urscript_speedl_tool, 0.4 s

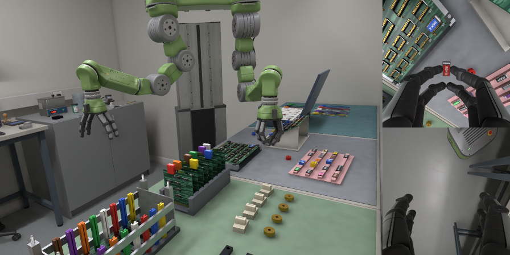R -400 285 1059, 0 100 0, 92 0 -38, 126, tips 18 -74 147, 18 74 147, -18 74 147, -18 -74 147. L 290 347 1019, -3 100 -6, 99 4 16, 12, tips 18 14 146, 18 -14 147, -18 -8 144, -18 8 144. Base. Camera 425, -2 26 97, 100 6 0

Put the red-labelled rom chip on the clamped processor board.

speedl(in_tool([0.001, -0.001, 0.000, 0.00, 0.00, 0.00]), a=5) # right
rq_move(0) # right
set_thumb([0.000, 0.000, 0.000]) # right
set_index([0.000, 0.000, 0.000]) # right
set_middle([0.000, 0.000, 0.000]) # right
set_ring([0.000, 0.000, 0.000]) # right
speedl(in_tool([0.092, -0.167, 0.030, 0.05, -0.12, 1.48]), a=5) # left
rq_move(255) # left
set_thumb([0.000, 0.000, 0.000]) # left
set_index([0.000, 0.000, 0.000]) # left
set_middle([0.000, 0.000, 0.000]) # left
set_ring([0.000, 0.000, 0.000]) # left
set_base([0.000, 0.000, 0.000])
